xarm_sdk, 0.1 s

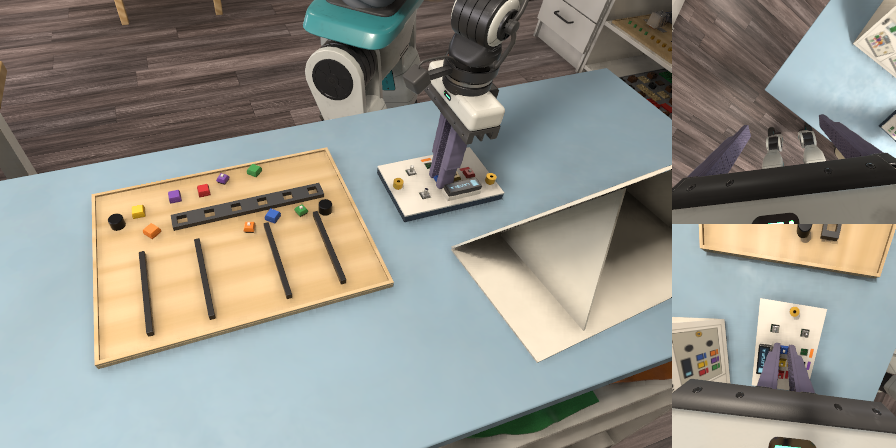R 278 -459 31, 0 0 -100, -68 73 0, 14. L 441 0 234, 0 0 -100, 0 -100 0, 128. Base. Camera 342 -1037 552, -25 60 -76, 91 41 3
right.set_servo_cartesian([278.4, -458.6, 31.5, -179.9, 0.0, -137.0])
right.set_gripper_position(96)
left.set_servo_cartesian([440.8, 0.0, 233.8, 180.0, 0.0, 0.1])
left.set_gripper_position(850)
base.move(0.0, 0.0, 0.0)

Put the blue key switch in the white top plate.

right.set_servo_cartesian([277.4, -458.8, 30.5, -179.9, -0.1, -137.0])
right.set_gripper_position(196)
left.set_servo_cartesian([440.8, -0.3, 233.8, 180.0, 0.0, 0.1])
base.move(0.1, -0.1, 0.0)
